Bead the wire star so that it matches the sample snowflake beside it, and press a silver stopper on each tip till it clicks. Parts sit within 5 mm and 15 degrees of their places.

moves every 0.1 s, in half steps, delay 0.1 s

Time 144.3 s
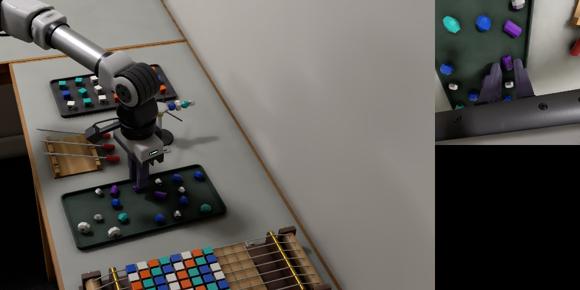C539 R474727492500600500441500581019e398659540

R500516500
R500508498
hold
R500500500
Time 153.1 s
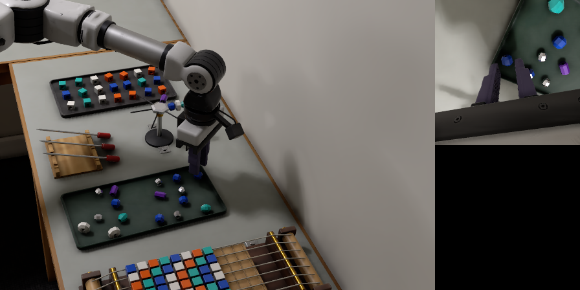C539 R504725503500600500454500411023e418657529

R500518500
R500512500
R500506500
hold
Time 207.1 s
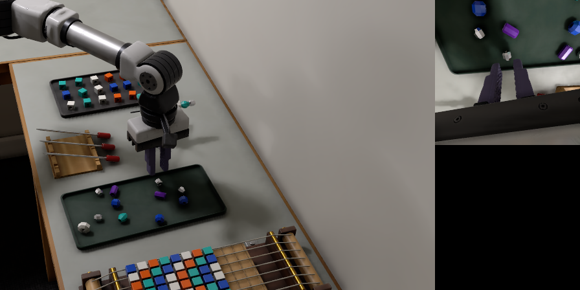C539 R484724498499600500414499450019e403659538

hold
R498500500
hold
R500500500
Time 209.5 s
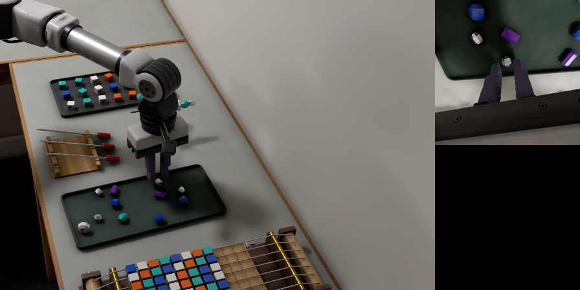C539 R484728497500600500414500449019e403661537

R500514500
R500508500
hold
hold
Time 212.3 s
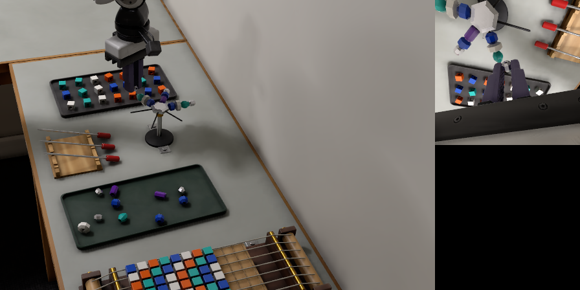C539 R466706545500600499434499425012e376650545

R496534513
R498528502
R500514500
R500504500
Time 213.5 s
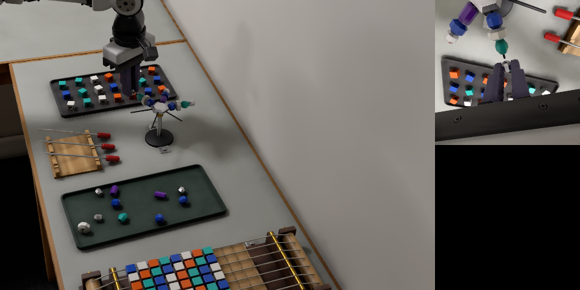C539 R465713549500600500435500424012e375653545

hold
hold
hold
hold
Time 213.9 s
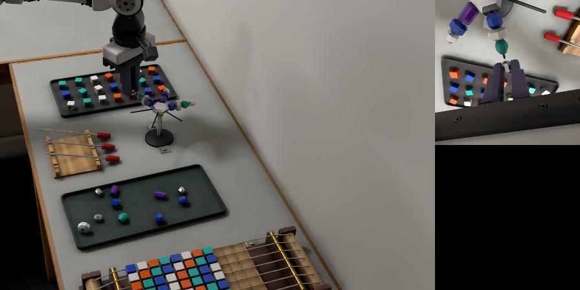C539 R465713549500600500435500424012e375653545

hold
hold
hold
hold
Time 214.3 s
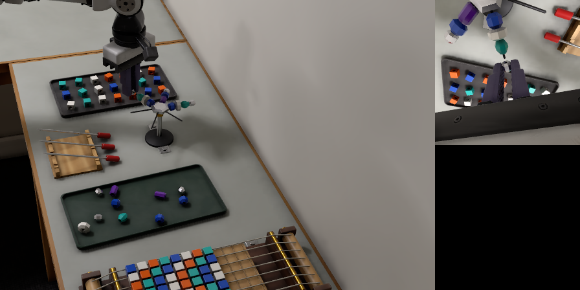C539 R465713549500600500435500424012e375653545

hold
hold
hold
R502500498500498500500
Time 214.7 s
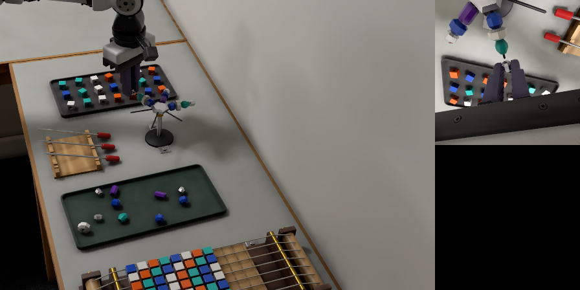C539 R465713549500600500435500424012e375653545

R505498495
R509498492
R513500490
R516500487
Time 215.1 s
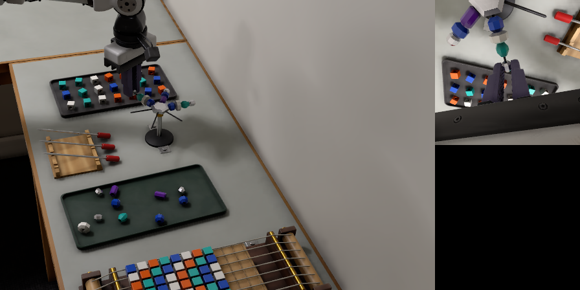C539 R466712548500600500436500423012e376653545

R518500485
R518500485
R520500485497500496500
R520500485
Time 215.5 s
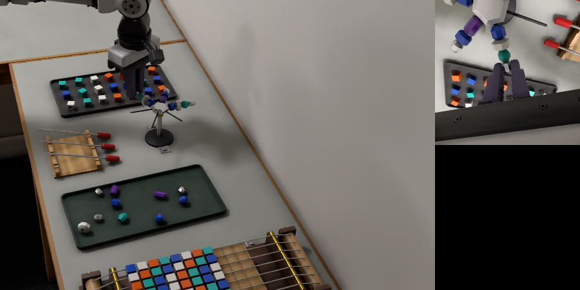C539 R467712547498600501437500423012e378653545

hold
R509500492
R498500500
R494500503
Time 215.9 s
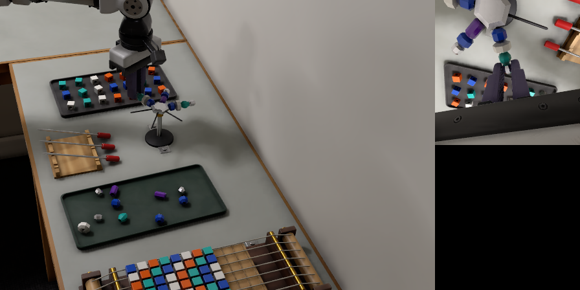C539 R468713547499600500437500423012e379653545

R493500505
hold
hold
hold
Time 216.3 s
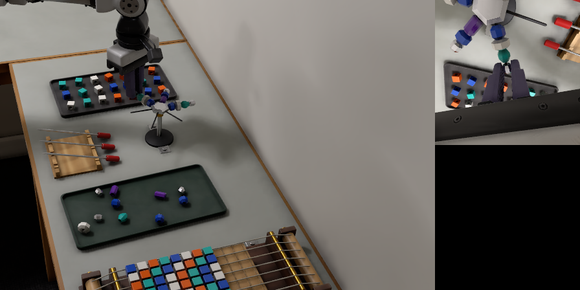C539 R467713547501600499436500423012e377653545

hold
hold
hold
hold
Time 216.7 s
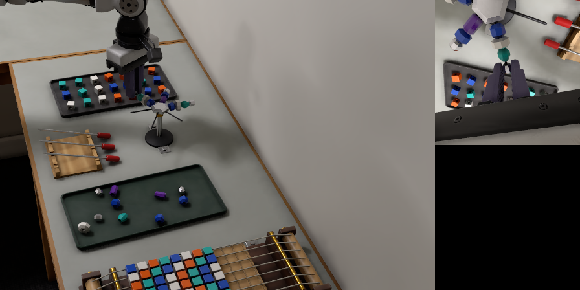C539 R467713547501600499436500423012e376653545

hold
hold
hold
hold
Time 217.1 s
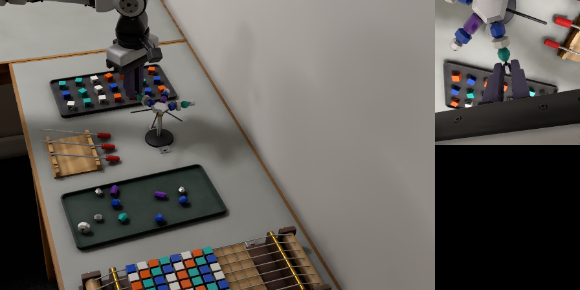C539 R467713547501600499436500423012e376653545

R504500497
R507500495500500500510
R505500495500500500506
hold
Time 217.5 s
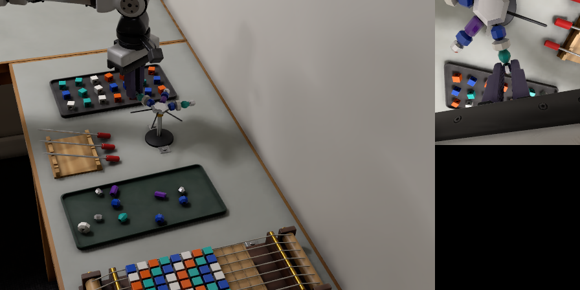C539 R468713547501600499436500423012e377653545

hold
R498500502
R491500508
R484500513500500502500
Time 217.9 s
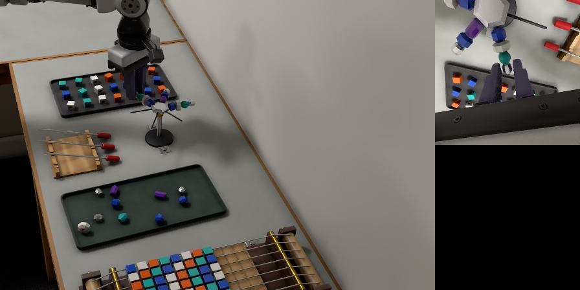C539 R468713547501600499436500423018e377653545

R482500513
R484500513
hold
R496500503
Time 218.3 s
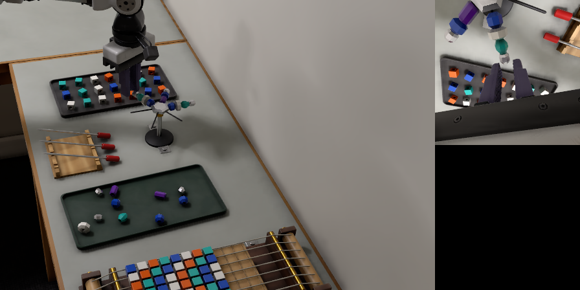C539 R464713549500600499436499423018e374653545

hold
R500500500502500500482
hold
R500500500500500500500
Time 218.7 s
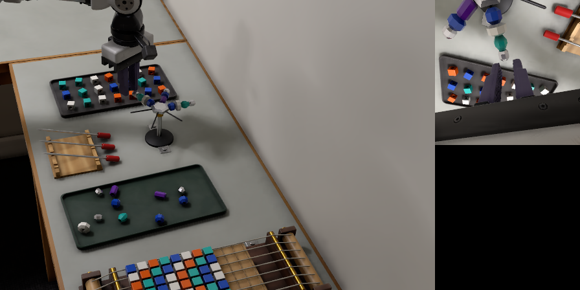C539 R464712550500600500436500423018e374653545

hold
hold
hold
R502500498
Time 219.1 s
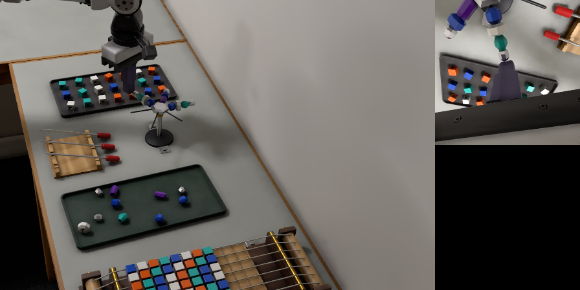C539 R464712550500600500436500423000e374653545

R505500495
R509500492
R514500489
R520500485
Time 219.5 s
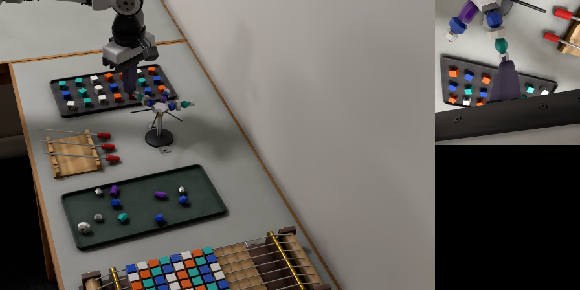C539 R465712549500600500436500423000e375653545

R525500480
R529500477
R527502479
R522502484
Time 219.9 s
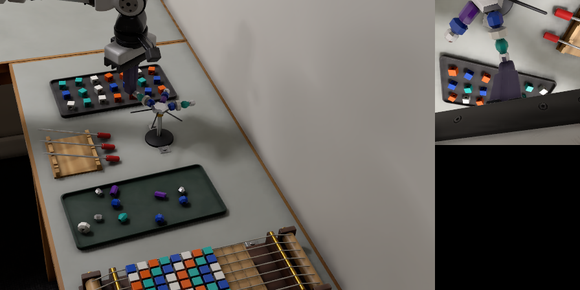C539 R465712549497600502437499422000e377652545

R511502492e490514504
R504502497
R500502500
R500502500497500496518
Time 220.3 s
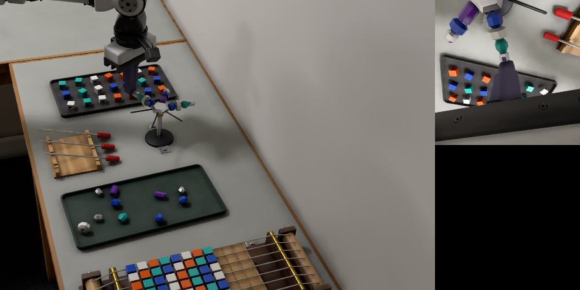C539 R465712549498600501436500423000e376653545

hold
hold
R500500500
hold
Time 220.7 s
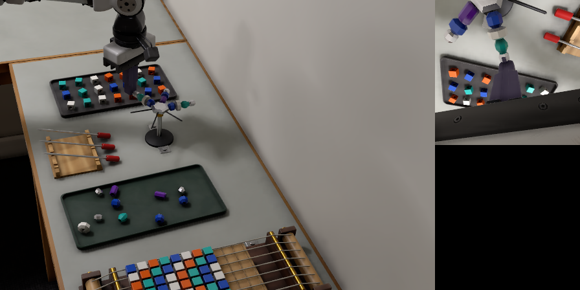C539 R465713549499600500436500423003e375653545

hold
R504500497
R511500490
R514500488
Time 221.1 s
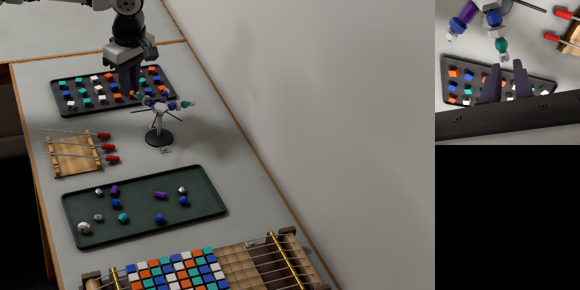C539 R465713549500600500436500423018e375654545

R513500490
R509500494
hold
hold
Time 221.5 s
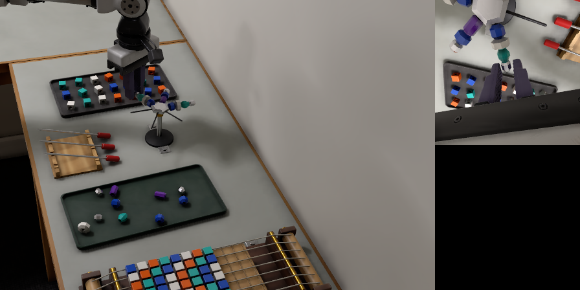C539 R467713547499600500436500423018e377653545

R500500500500500500482
hold
hold
hold
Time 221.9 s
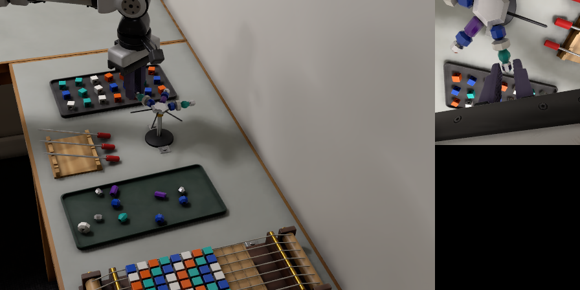C539 R467713547499600500436500423018e378653545

hold
hold
R498500500
R496500503
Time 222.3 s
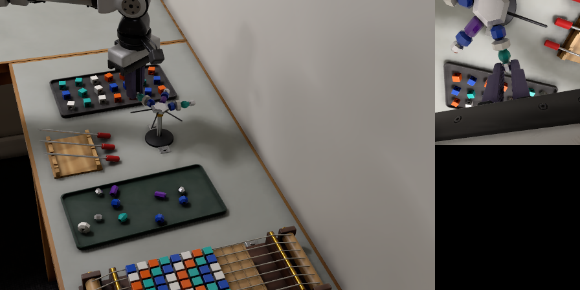C539 R468713547499600500436500423012e378653545

R495500505
R495500505500500500500
hold
hold
